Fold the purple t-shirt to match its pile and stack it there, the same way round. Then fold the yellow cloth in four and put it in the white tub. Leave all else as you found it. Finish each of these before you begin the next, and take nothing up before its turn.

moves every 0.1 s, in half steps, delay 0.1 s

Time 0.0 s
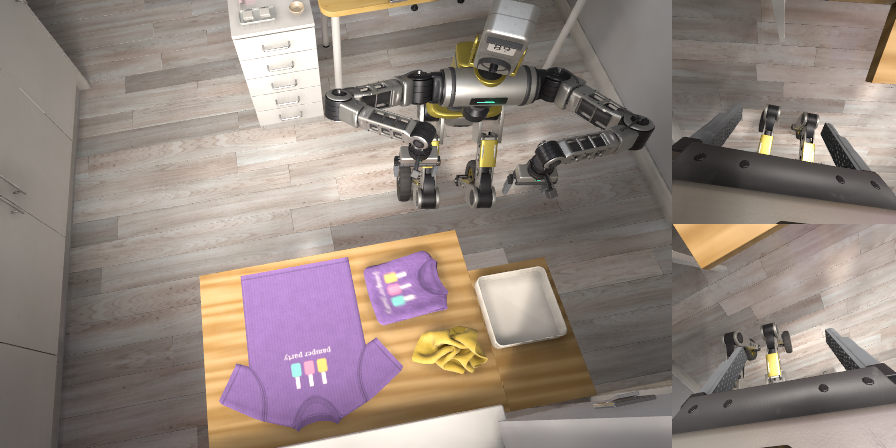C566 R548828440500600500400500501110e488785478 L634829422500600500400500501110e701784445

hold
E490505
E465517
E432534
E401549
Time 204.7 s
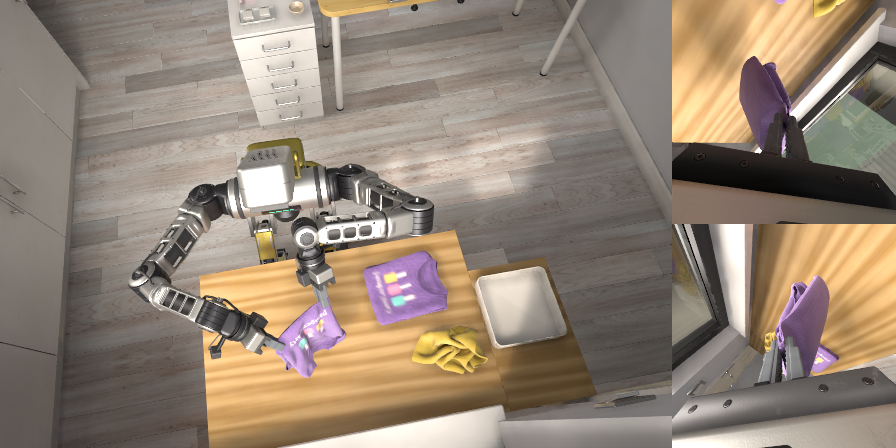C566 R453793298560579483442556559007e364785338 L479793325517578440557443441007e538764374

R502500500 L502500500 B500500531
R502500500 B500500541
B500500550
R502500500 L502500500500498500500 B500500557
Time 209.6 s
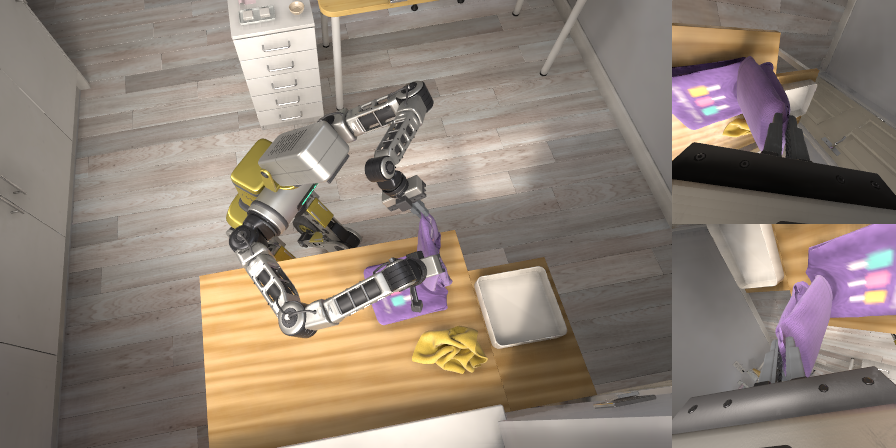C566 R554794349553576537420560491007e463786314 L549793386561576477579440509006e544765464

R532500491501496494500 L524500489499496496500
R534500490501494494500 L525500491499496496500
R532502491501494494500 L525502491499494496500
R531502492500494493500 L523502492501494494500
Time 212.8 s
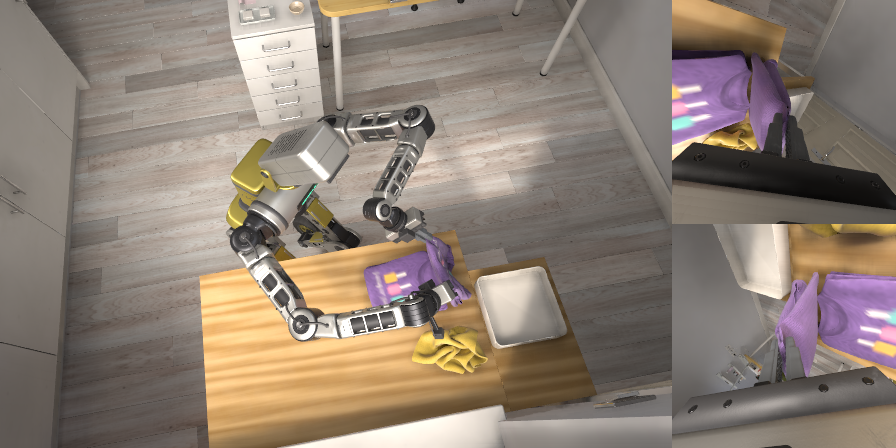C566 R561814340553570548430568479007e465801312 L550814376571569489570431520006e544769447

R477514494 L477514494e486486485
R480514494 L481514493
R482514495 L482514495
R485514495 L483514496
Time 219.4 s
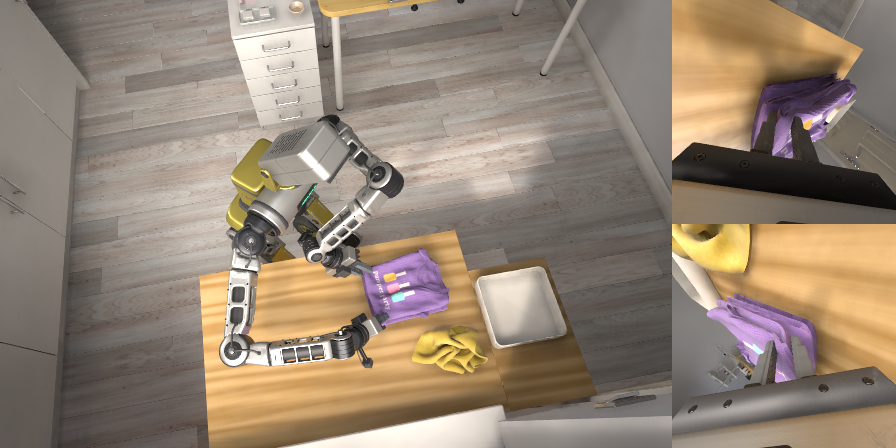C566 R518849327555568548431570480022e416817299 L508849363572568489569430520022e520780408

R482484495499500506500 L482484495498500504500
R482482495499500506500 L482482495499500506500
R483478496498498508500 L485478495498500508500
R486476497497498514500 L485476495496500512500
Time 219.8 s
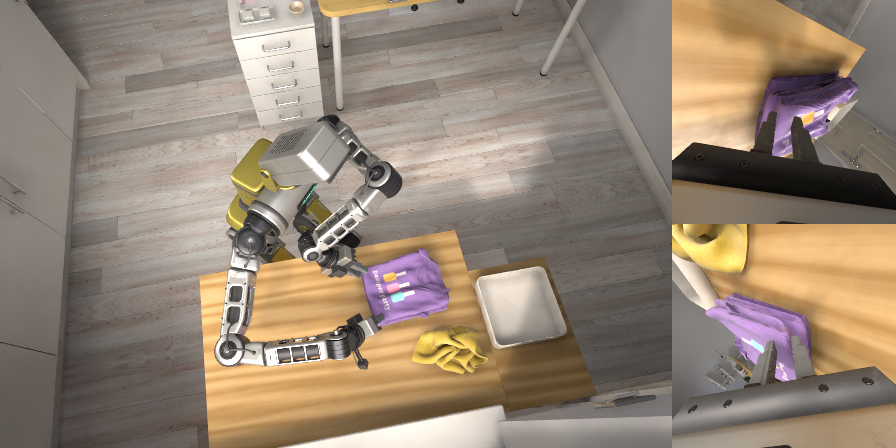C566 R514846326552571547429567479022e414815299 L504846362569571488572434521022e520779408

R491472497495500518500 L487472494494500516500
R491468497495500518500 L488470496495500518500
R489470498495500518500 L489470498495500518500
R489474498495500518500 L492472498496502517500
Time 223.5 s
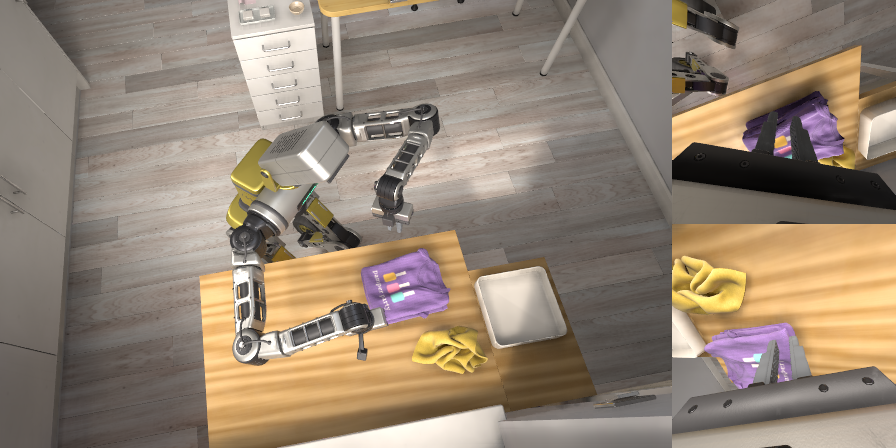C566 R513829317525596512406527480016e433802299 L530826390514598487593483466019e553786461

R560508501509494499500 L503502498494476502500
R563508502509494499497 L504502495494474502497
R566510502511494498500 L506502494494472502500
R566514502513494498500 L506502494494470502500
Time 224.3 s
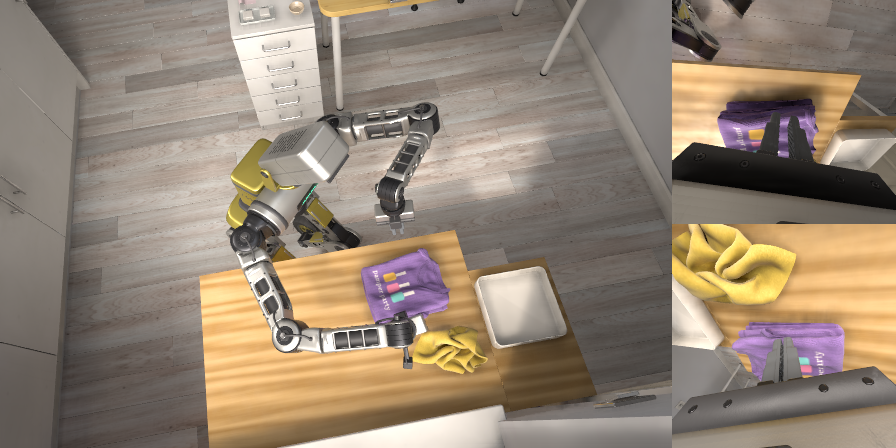C566 R540835319523592532409532475002e458804307 L533827388517597484598484510013e553785462

R539520505511494498500 L506506491494472502500
R532524505509494499500 L508504490493476500495
R529532505 L510504489491486501500
R526540507 L511508491490496499495
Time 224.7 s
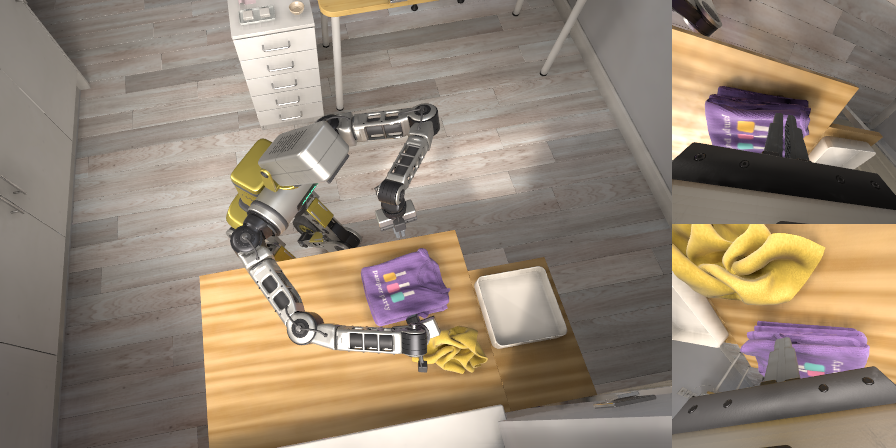C566 R548842321522589539410534473000e466806313 L535829386519596481595487528000e553786461

R523544509 L511510491491500497500
R517544508 L511508488491502497500
R511530510 L511508488492502498500
R504512514 L509510492494502499500
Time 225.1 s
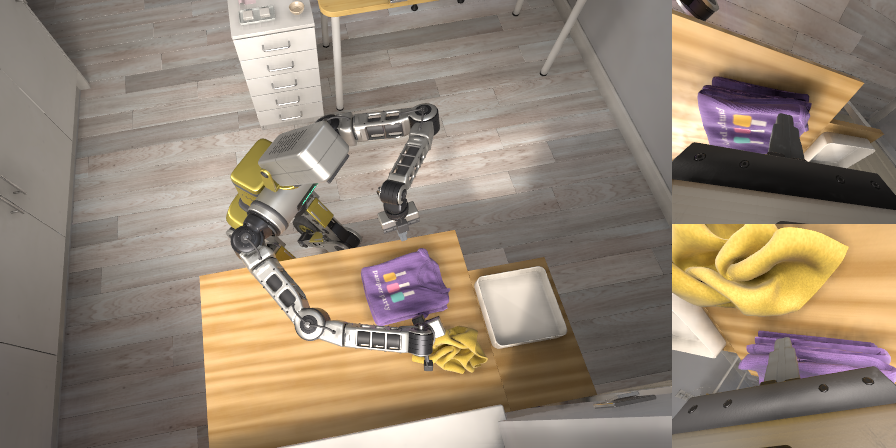C566 R551849322522589539410534473000e469810315 L537830384521595475595487528000e554788463

R500504519 L506508494
R498502525 L506508494499500498500
R496500527 L506508494
R496498527 L506506494
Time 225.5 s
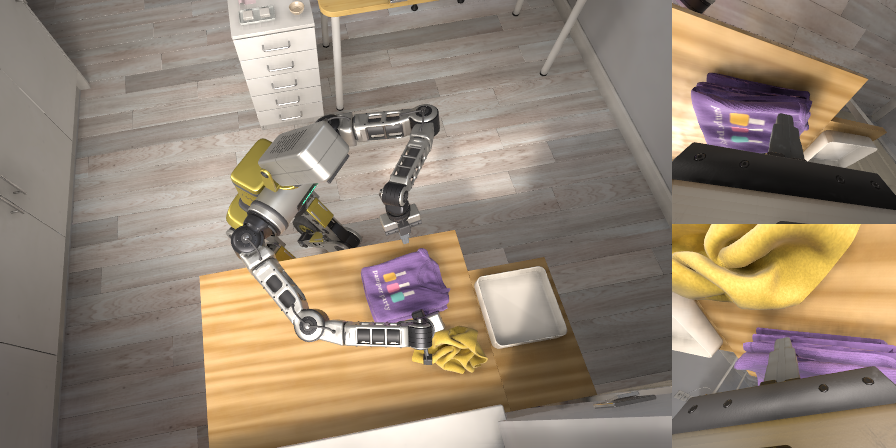C566 R551850327522590539410534473000e468811314 L538832382521594474595486528000e554789463

R497496521 L507506493
R500492514 L506508491
R505480508 L508508490
R509464506 L508506490
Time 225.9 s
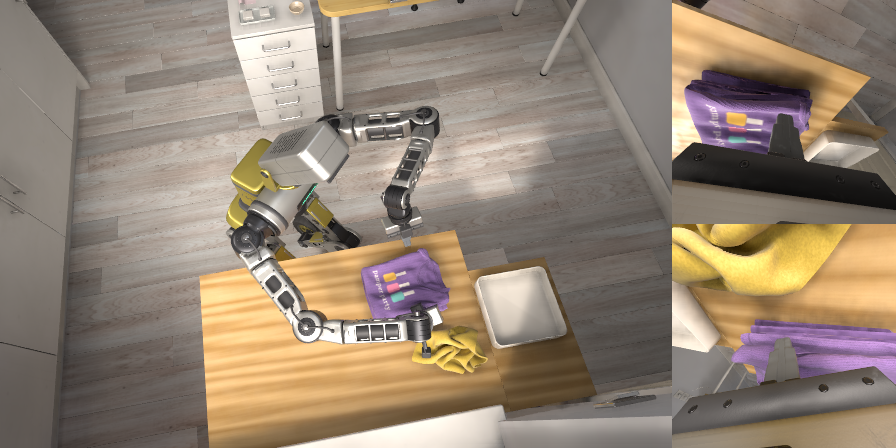C566 R551847331522590539410534473000e468810314 L540834380521594474595486528000e554790462

R512456507 L508506490
R512456507 L508508490
R515466509 L508508490
R521478515 L508510490
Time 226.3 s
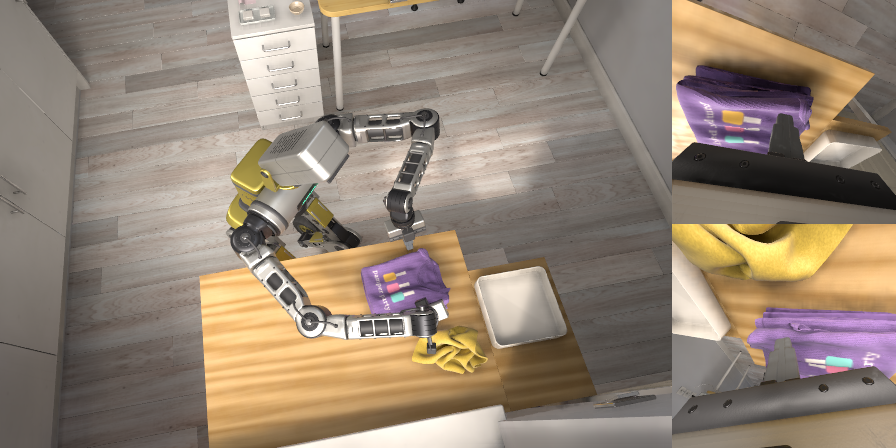C566 R554838332522589539410534473000e471805317 L542835378521594474595486528000e554791460

R531488525 L508514490
R537492535 L508516490
R532494531 L508516490
R522498524 L507516493
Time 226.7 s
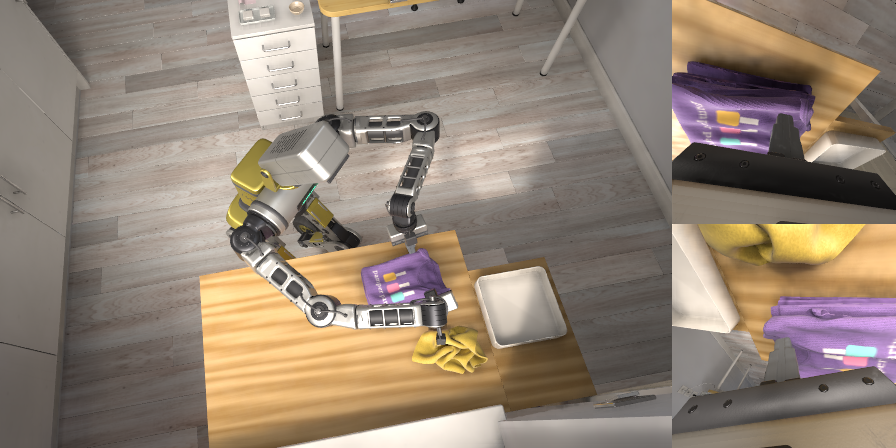C566 R561836339522590539410534473000e478803324 L543839376521594474595486528000e554793459

R510504512 L505516497
R504508507 L502516499
R501514502 L502516499
R501520502 L502516499
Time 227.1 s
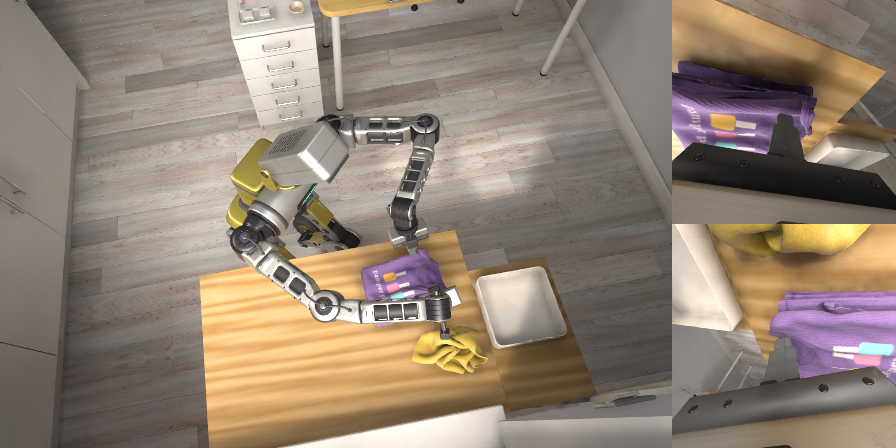C566 R562838341522590539410534473000e479803326 L544842376521594474595486528000e554795458

R501522502 L503514501
R501522502 L503512501
R500522500 L502512499
R500524500 L500512500
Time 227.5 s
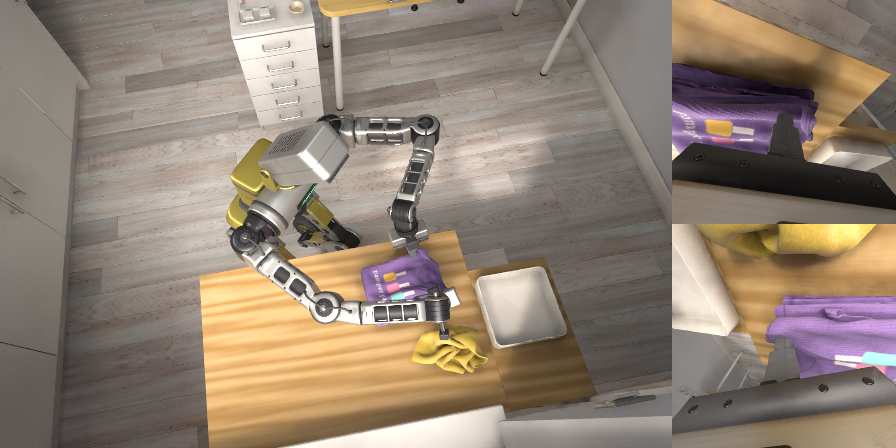C566 R562844341522590539410534473000e479806325 L545846375521594474595486528000e555796459

R500524500 L500510500
R500522500 L500508500
R500518500 L500508500
R500516500 L500508500
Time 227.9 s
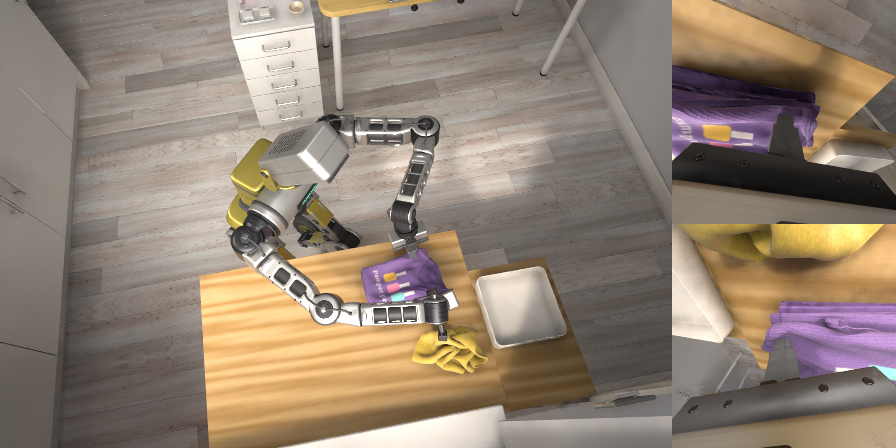C566 R562848341522589539410534473000e479808325 L545847376521594474595486528000e555797459

R500514500
R500512500 L502504499
hold
L500502500
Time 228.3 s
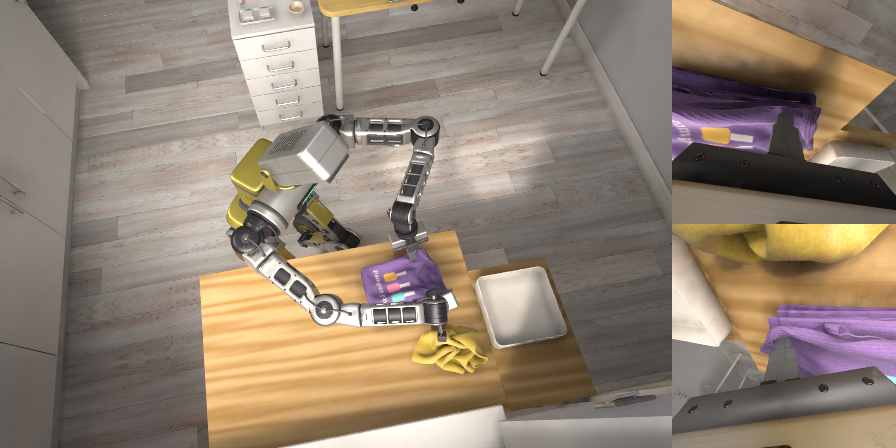C566 R562849341523589539410534473000e479809325 L545848375521594474595486528000e555798458

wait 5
L504500502
L508502502
L514504503
L518504505
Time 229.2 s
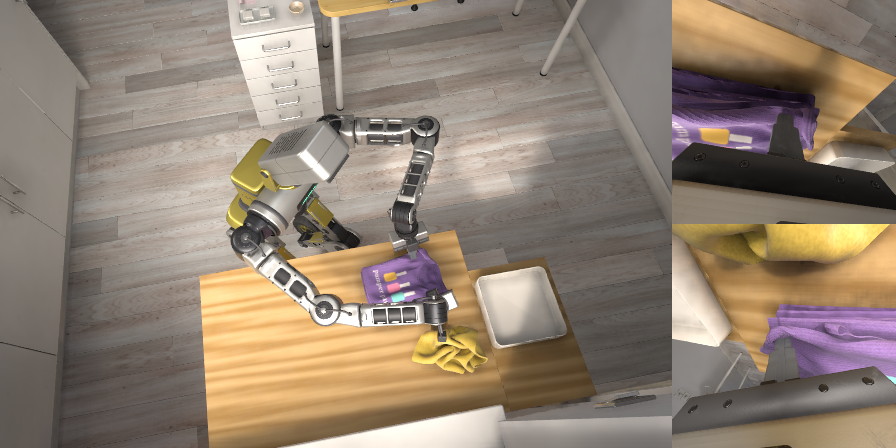C566 R562849341523589539410534473000e479809325 L546848376521594474595486528000e555798459

L519504507
L520504506
L523504506
L523504506
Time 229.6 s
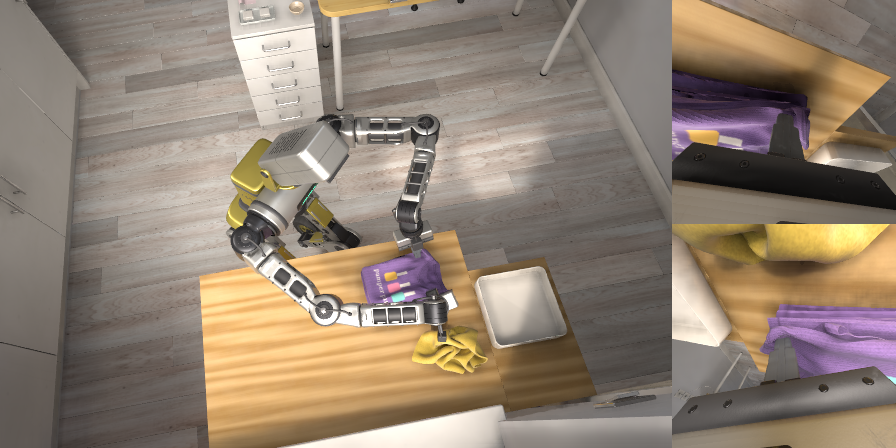C566 R562849341523589539410534473000e479809325 L550849377521594474595486527000e555799462

L520504506
L520502506
L522502507
L522502507
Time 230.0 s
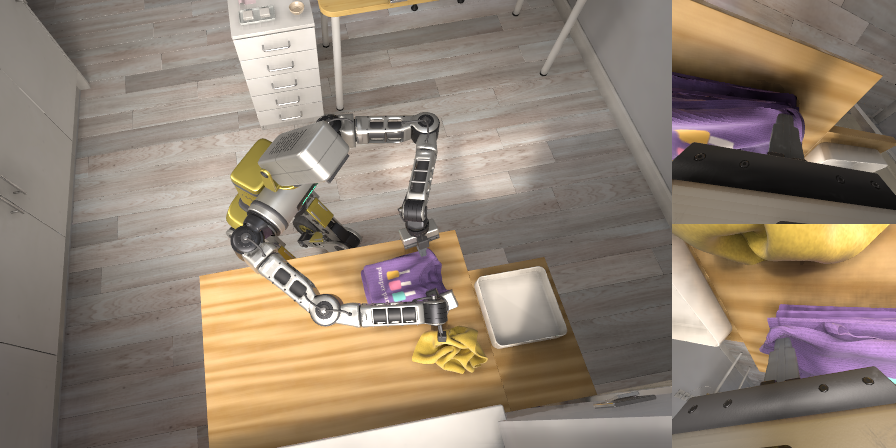C566 R562849341523589539410534473000e479809325 L555850379521594474595486527000e555800464

L522504507
L522504507
L520502506
L518502505
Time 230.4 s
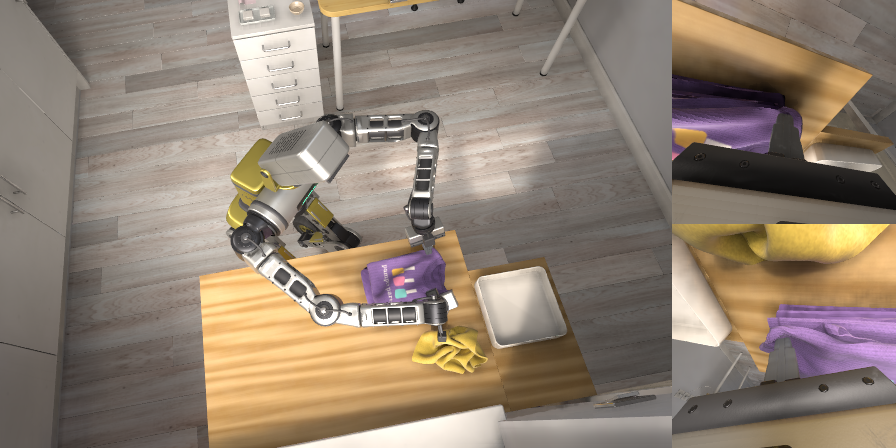C566 R562849341523589539410534473000e479809325 L559850380521594474595486528000e555800467

L512502504
L507502503e499494503
L503500501
hold
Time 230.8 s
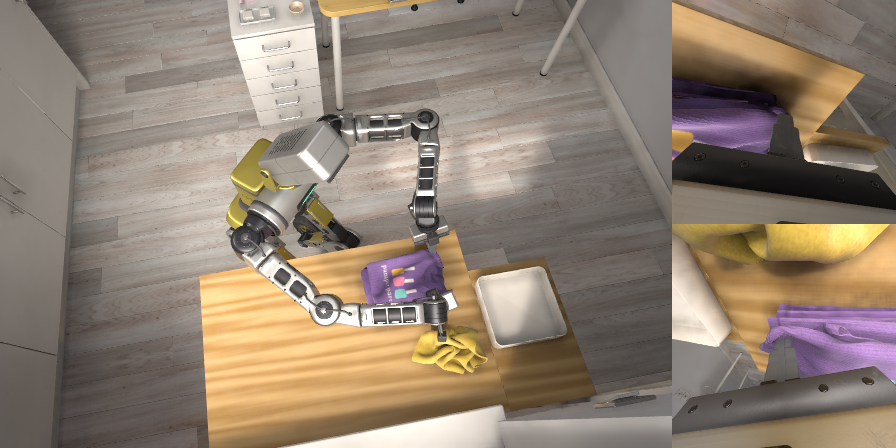C566 R562849341523589539410534473000e479810325 L561850381521594474595486528000e555800467

hold
hold
L501494502
L501484502
L503474501
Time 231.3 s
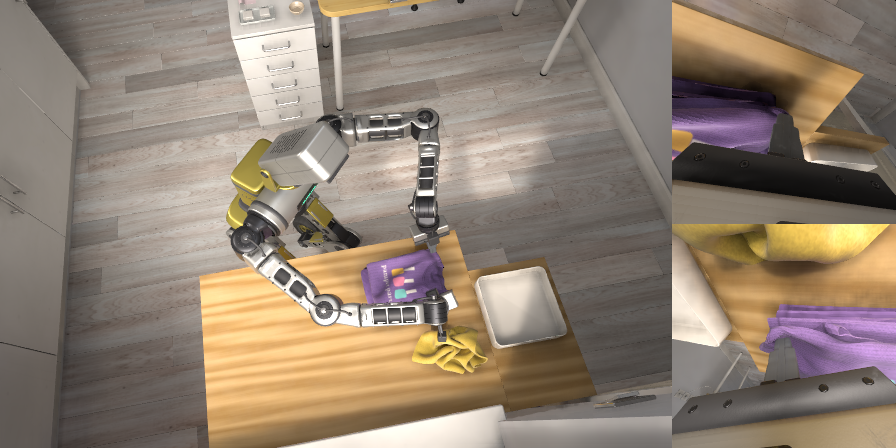C566 R562849341523589539410534473000e479810325 L562849381521594474595486528000e555799468

L504468502
L502462503
L502460503
L498468501501498502500
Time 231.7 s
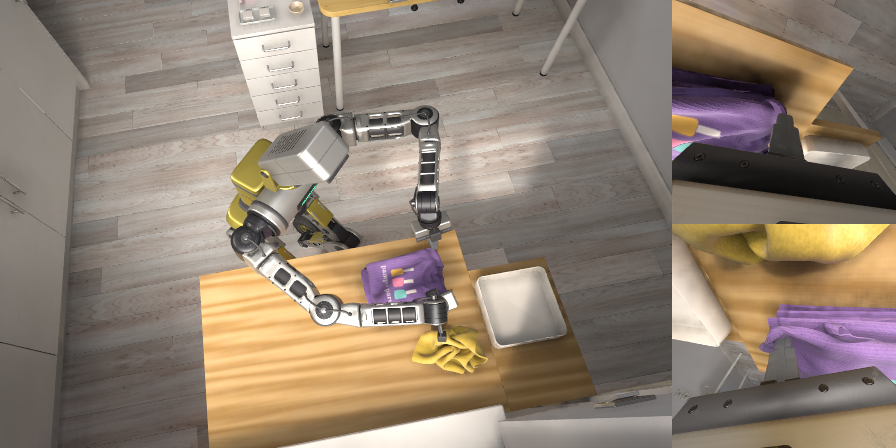C566 R562849341523589539410534473000e479810325 L562841382521594474595486528000e555796468

L497478499
L488488496502500503500
L480496494503500505500
L470496491504500507500
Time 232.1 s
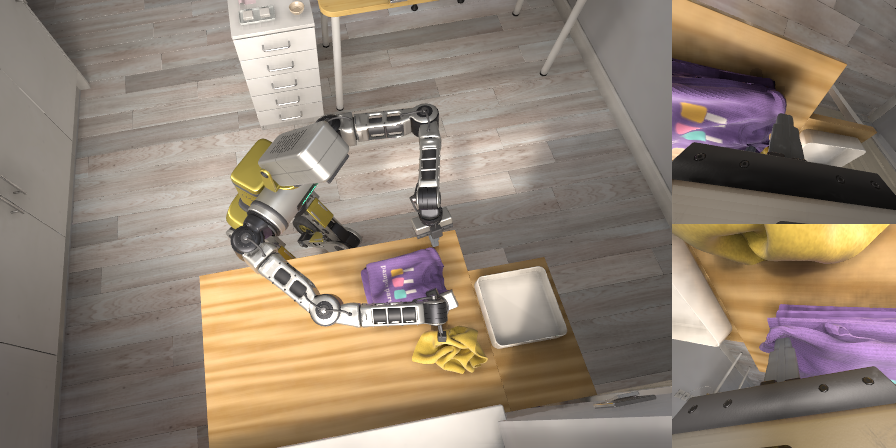C566 R562849341523589539410534473000e479810325 L560838382520595475595488528000e555794466

L459496488504500507500
L451496487503500505500
L444498484502500506500
L440498482503500508500
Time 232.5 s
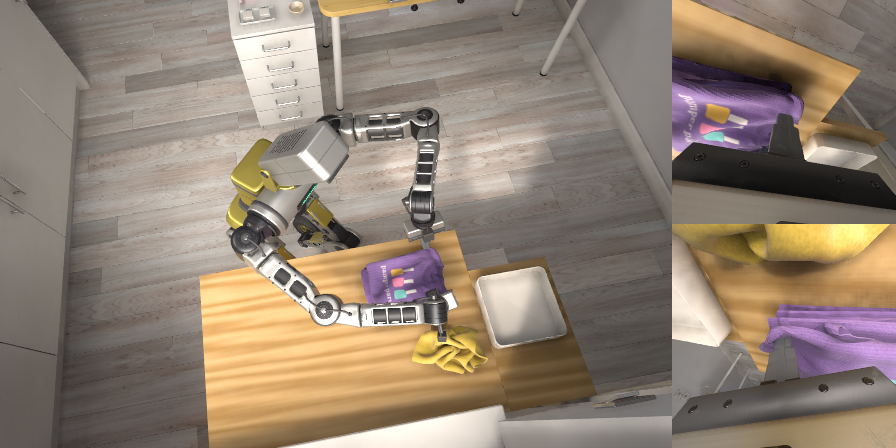C566 R562849341523589539410534473000e479810325 L549837379515596478596492528000e554793461

L440498482504500507500
L438498481504500507500
L436500479503500505500
L439500480503500505500
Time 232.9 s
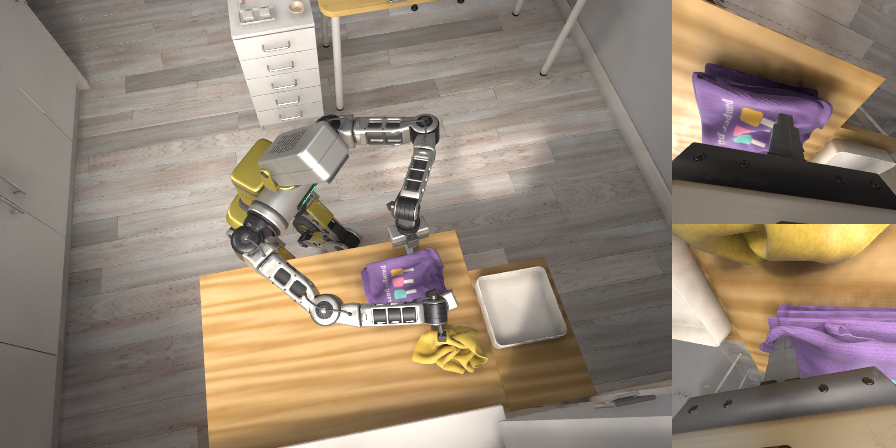C566 R562849341523589539410534473000e479810325 L537836375511597480596495528000e553791453

L445500481503500508500
L450500482503498508500e489492464
L456502481504498507500e488490467
L463510479502500503500
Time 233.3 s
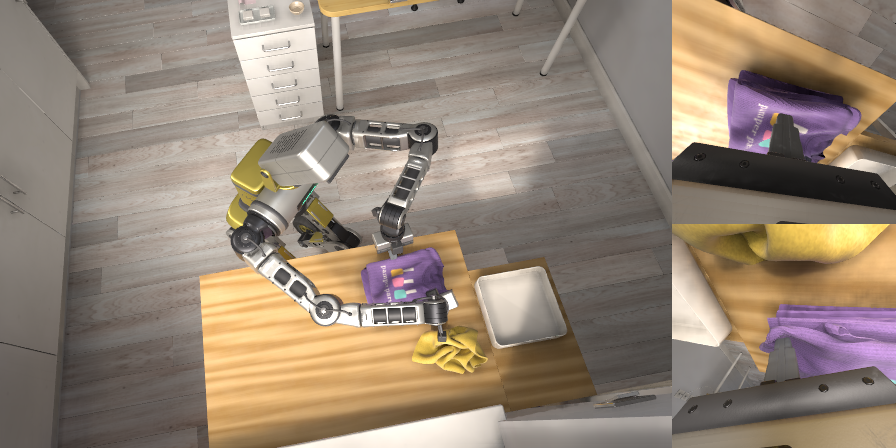C566 R562849341522589539410534473000e479810325 L525836370506598483596499529000e551789445

L469522477
R500504500 L478532481
L484540487
L490538492
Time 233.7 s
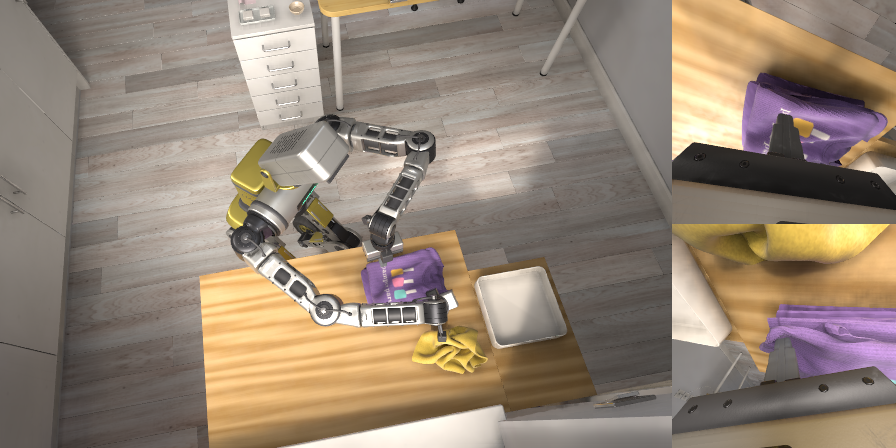C566 R562849341523589539410534473000e479810325 L519842366505599484596500529000e549792439

L495534496
L500530500
L500526500
L500520500
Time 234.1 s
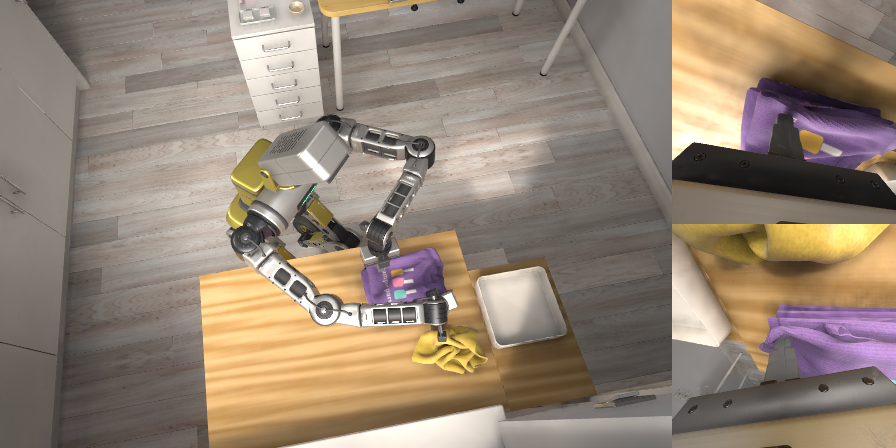C566 R562849341523589539410534473000e479810325 L518849365505598483596500529000e549795438

L500514500
L500510500
hold
hold
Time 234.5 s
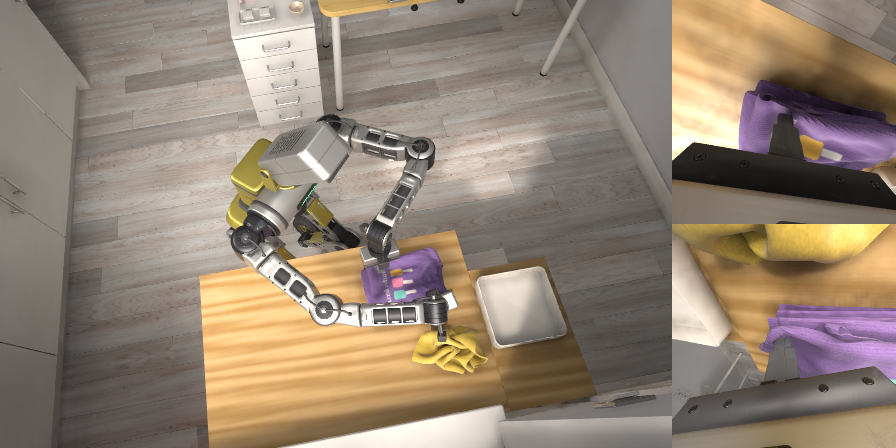C566 R562849341523589539410534473000e479810325 L518850365505598483596500529000e549796438

hold
L500506500
hold
L500504500
hold
L500504500
hold
L500502500
hold
L497504499
L496504498
L496504498
L495504496
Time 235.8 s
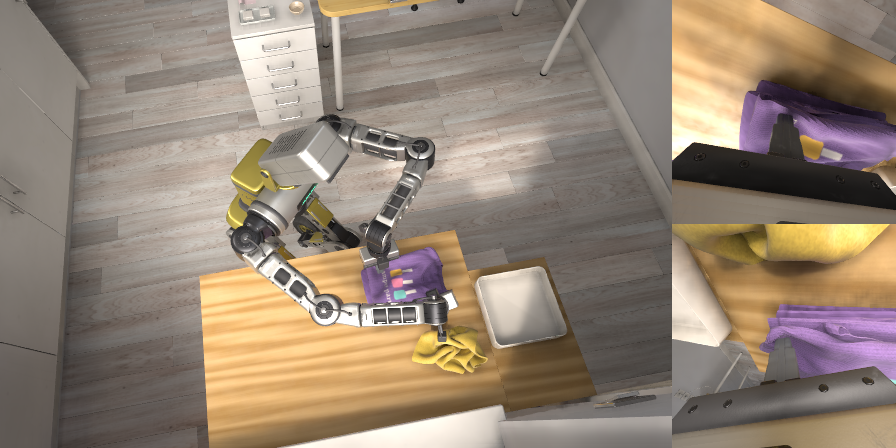C566 R562849341522589539410534473000e479810325 L518850365505598483596500529000e549796438

L492504495
L492502495
L491502494
L491504494
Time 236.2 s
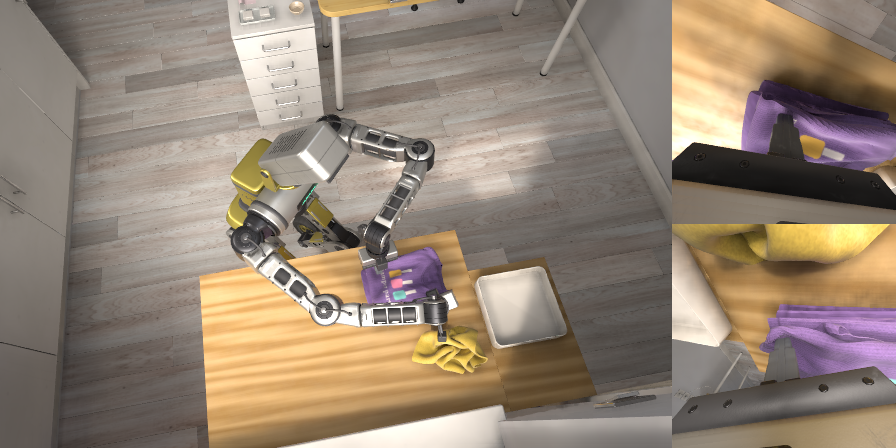C566 R562849341522589539410534473000e479810325 L516850364505598483596500529000e549796436

L491504494
L491502494
L491502494
L491504494
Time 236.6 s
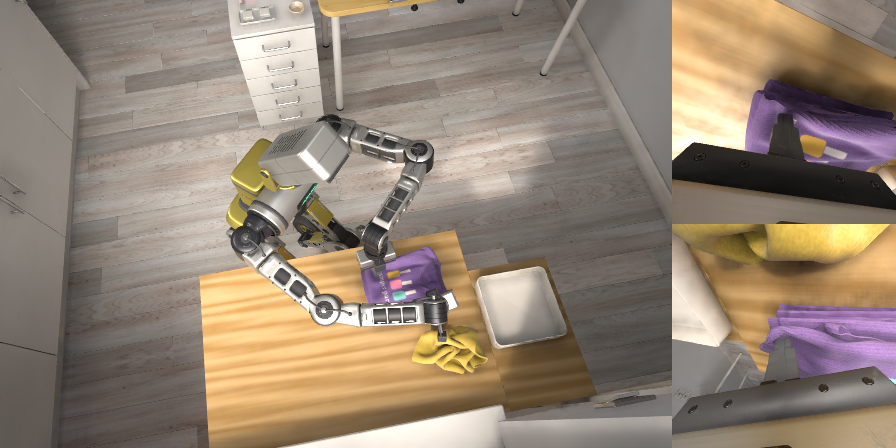C566 R562849341522589539410534473000e479810325 L515850363505598483596500529000e548796435

L492504495
L495502496
L496502498
hold
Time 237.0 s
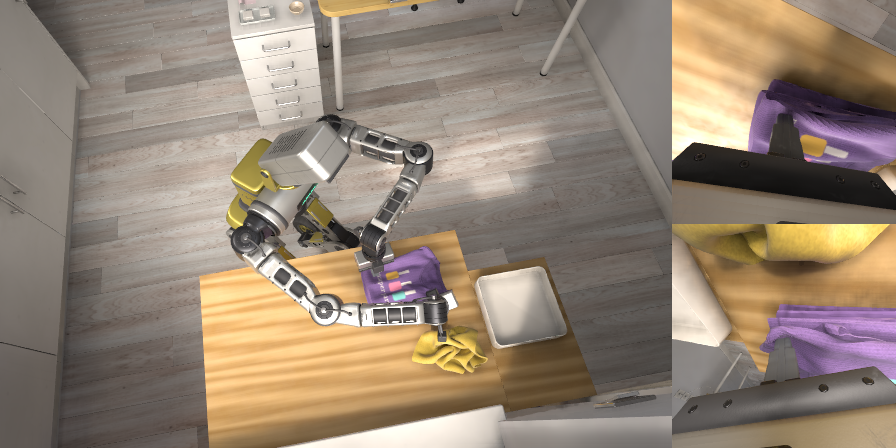C566 R562849341522589539410534473000e479810325 L514850363505598483596500529000e547796434

hold
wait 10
R499500498 L499498498
R499494498 L499494498
R500488500 L499486498
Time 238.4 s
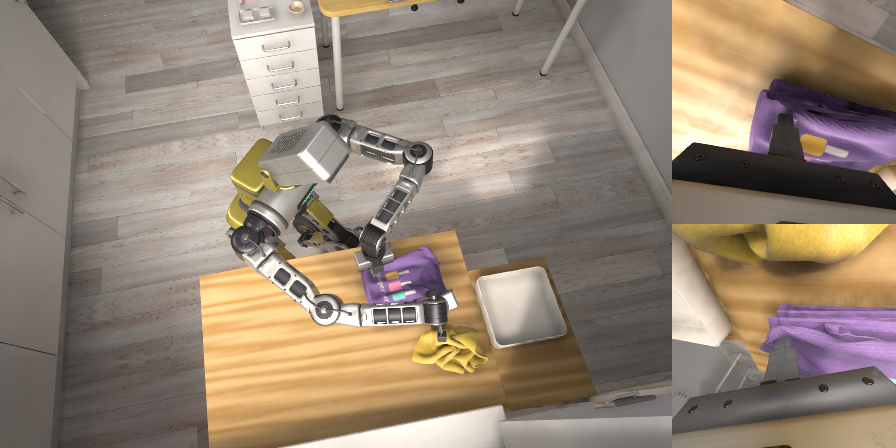C566 R562849341522589539410534473000e479809325 L514850362505598483596500529000e547795434

R500480500 L500480500
R499474498 L500476500
R499470498 L500472500
R498468497 L500468500
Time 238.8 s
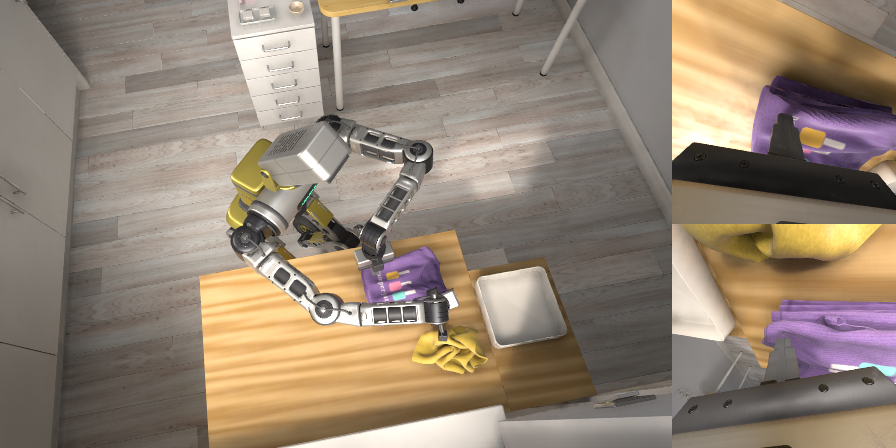C566 R562843341522590539410534473000e479807325 L514844362505598483596500528000e547793434

R498466497 L500468500
R497470495 L500470500
R497476495500500500510 L500474500500502500510
R495480496497502502507 L501478502503510501507
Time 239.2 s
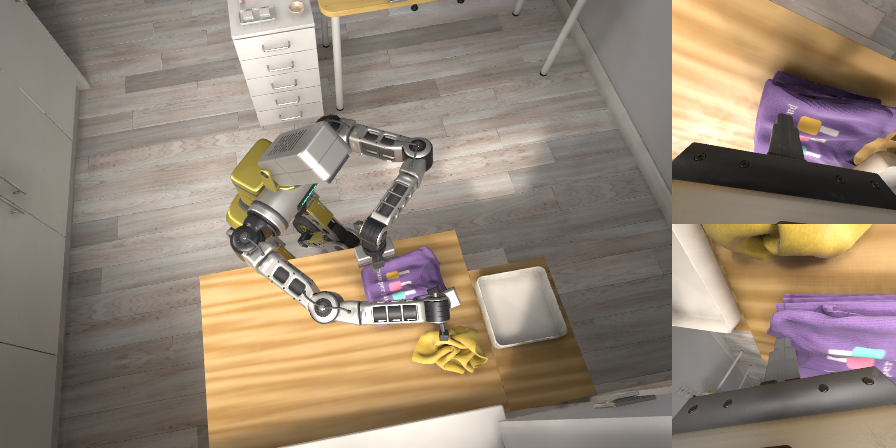C566 R561837340522590538410534474008e479803325 L514838362505599483596500527007e546790434

R493484493493504504509 L503480501504520499509
R491486489490504507500 L503480505504528499500
R487486487491504508506 L507482507503532498505
R481488486489504509500 L509484511503534498500
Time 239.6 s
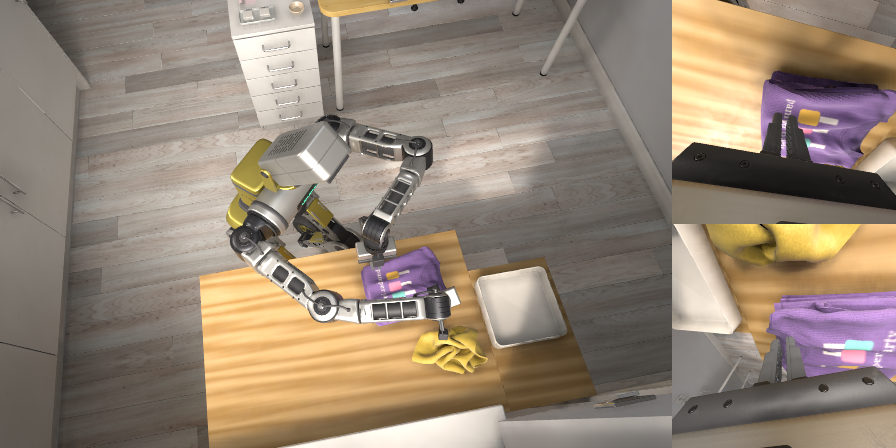C566 R559834338519593532408528474014e479800325 L515834363503599486600499509013e546788435

R478488481488504508504 L511484514506534498505
R474488479488504508500 L515484516506534498500
R472488475488506508505 L516484518504534499505
R468490473488504508500 L519484521504532499500
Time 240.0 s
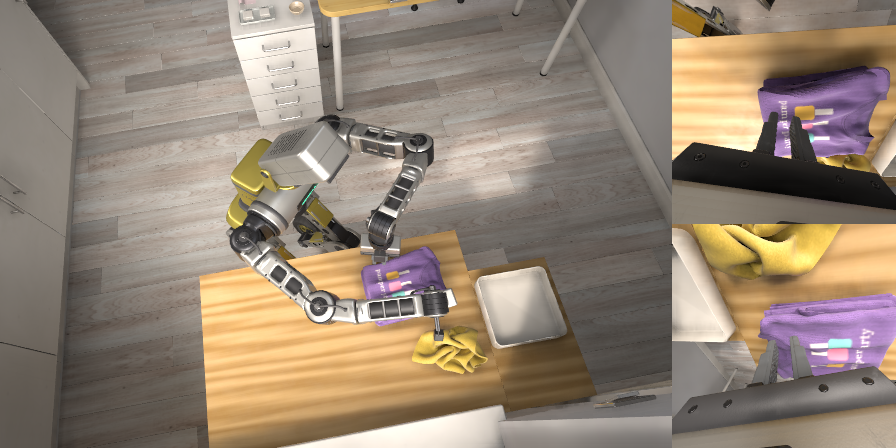C566 R554831333515596523405520475023e476797322 L518830367500599489598498482023e547788437

R465490472491504508505 L521486525506532498505
R461492470491504508500 L522488526506534498500
R458492468488504508505 L523488528503532498505
R455492465489504509500 L525490531503532498500
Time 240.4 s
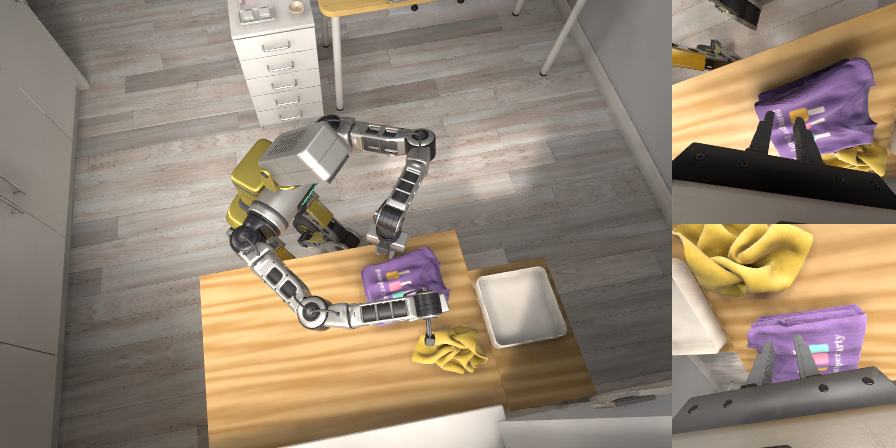C566 R544829325509599514403512477033e471795317 L523827374499600493590498456033e549788442

R454492463489506509504 L528492532506534498504
R454496463488506508500 L528494532506532498500
R453496464490504507504 L525494531506530498503
R457496466493502507500 L524494530504526499500e505486530
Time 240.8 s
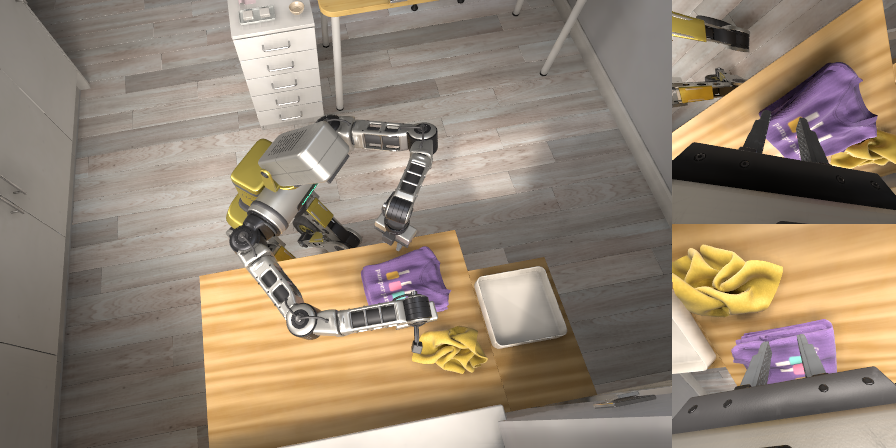C566 R535828318505600506402506480041e464794312 L528825380499600497578499438040e551789448

R461498470493502507500 L522496526504522499503e502478529
R466500474493502504500e474486486 L520498523503520498500e502486525
R473500477495502503503e473480489 L518500520502516499500
R479498483498502504500 L513500516502512499500
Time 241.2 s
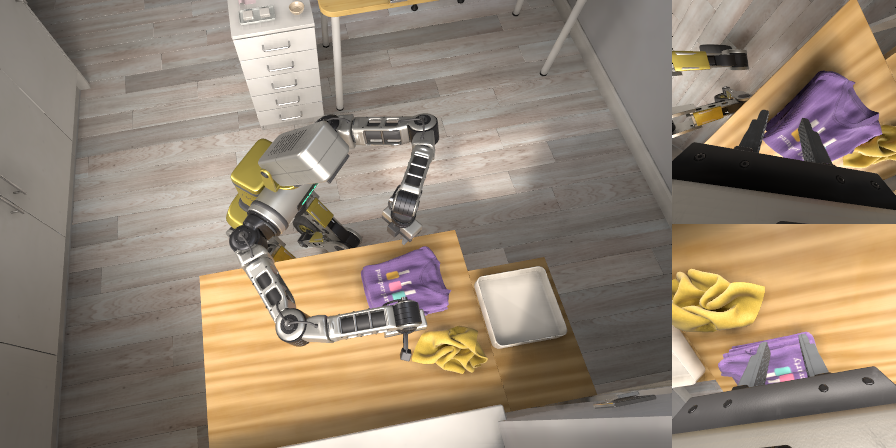C566 R528828312501600501402502481044e458792309 L533825385499600499568500426043e552786453

R485500488498502504500 L509500511502508499500
R491502494 L505500504
R496500498 L501500502501502502500
hold
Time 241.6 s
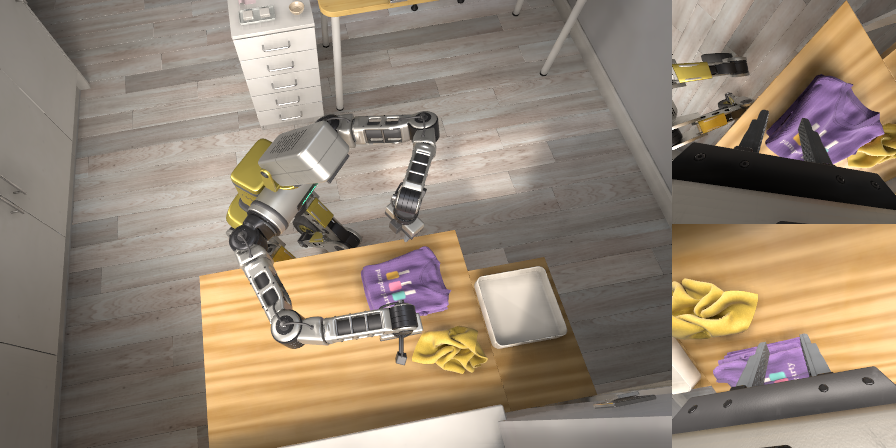C566 R526828310500600500402500482044e456791308 L534825387499600500565500424043e552786455

L500500500500500500500
R503502498
R512510492500498500500
R523522485500494500500
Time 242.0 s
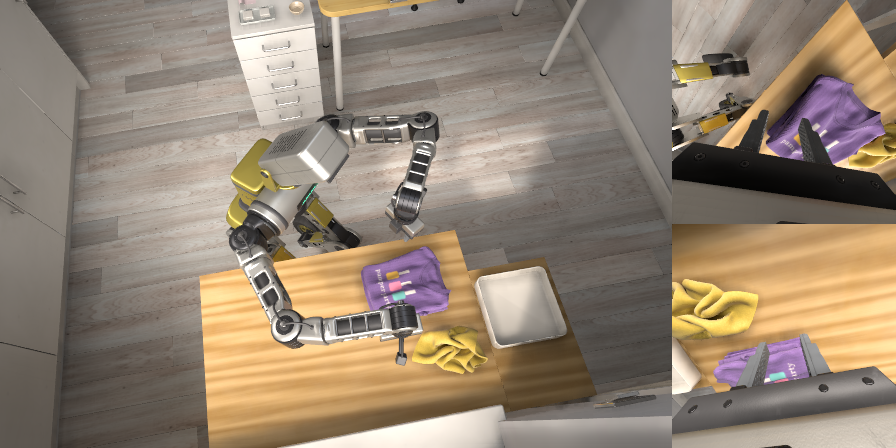C566 R527828310500600501402500482044e457791309 L534825387499600500564500424043e552786455

R537536476500492500500
R542546470499490498497
R544554472499488498500
R539558475497488499500
